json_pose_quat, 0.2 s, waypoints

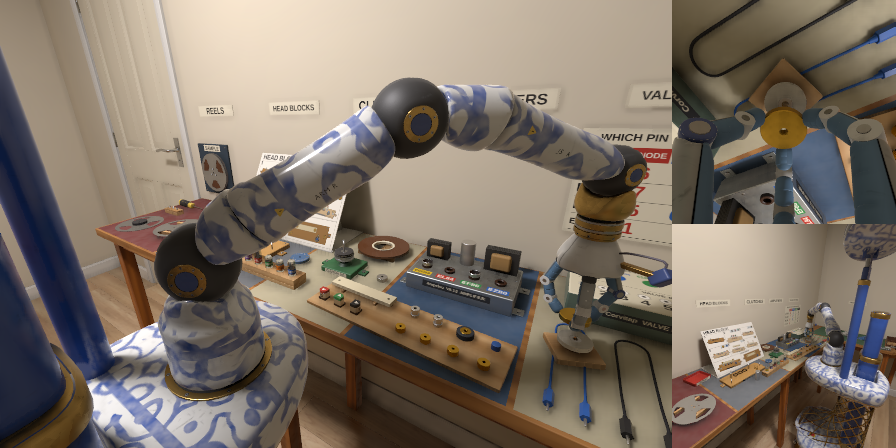R 458 -452 856, 0 0 -100, -55 83 0, 40, tips 0 -29 146, 24 15 146, -24 14 146. Base. Camera -157 -395 1220, 76 55 -35, 57 -82 -4
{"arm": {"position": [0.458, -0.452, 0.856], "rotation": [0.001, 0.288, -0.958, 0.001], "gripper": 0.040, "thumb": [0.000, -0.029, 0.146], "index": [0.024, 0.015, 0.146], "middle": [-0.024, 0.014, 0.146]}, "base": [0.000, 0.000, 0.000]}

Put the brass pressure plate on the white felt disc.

{"arm": {"position": [0.453, -0.459, 0.834], "rotation": [0.001, 0.288, -0.958, 0.002], "gripper": 0.025, "thumb": [0.000, -0.016, 0.141], "index": [0.008, 0.005, 0.139], "middle": [-0.007, 0.004, 0.138]}}
